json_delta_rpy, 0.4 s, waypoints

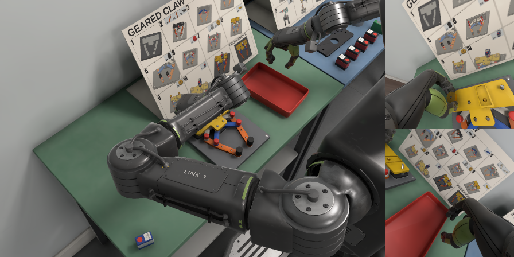R 420 -284 76, -1 0 -100, 96 26 0, 36, tips 15 21 124, 23 72 126, 7 72 125, -10 40 66, -21 39 60. L 450 59 64, -1 1 -100, -95 -32 1, 19, tips 16 -26 124, 24 -60 125, 7 -61 125, -10 -43 56, -22 -42 51. Base. Camera 16 492 915, 40 -40 -82, -70 -71 0

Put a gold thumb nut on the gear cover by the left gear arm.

{"right": {"position": {"x": -0.4, "y": 0.6, "z": 0.4}, "rotation": {"roll": -0.1, "pitch": -0.1, "yaw": 0.0}, "grip": 0.38, "thumb": {"thumb_x": 0.1, "thumb_y": -0.1, "thumb_z": 0.0}, "index": {"index_x": 0.0, "index_y": 0.1, "index_z": 0.0}, "middle": {"middle_x": 0.0, "middle_y": 0.1, "middle_z": 0.0}, "ring": {"ring_x": 0.0, "ring_y": 0.0, "ring_z": -0.3}, "little": {"little_x": 0.2, "little_y": 0.0, "little_z": 0.0}}, "left": {"position": {"x": -0.8, "y": -2.9, "z": -2.2}, "rotation": {"roll": -0.8, "pitch": 0.3, "yaw": -34.6}, "grip": 0.05, "thumb": {"thumb_x": 0.3, "thumb_y": -18.2, "thumb_z": -5.0}, "index": {"index_x": -1.8, "index_y": 9.2, "index_z": -3.1}, "middle": {"middle_x": -0.6, "middle_y": 8.3, "middle_z": -3.2}, "ring": {"ring_x": -0.1, "ring_y": -0.2, "ring_z": -0.1}, "little": {"little_x": 0.4, "little_y": 0.0, "little_z": -0.1}}, "base": {"forward": -0.1, "left": -0.1, "turn_left": 0.0}}
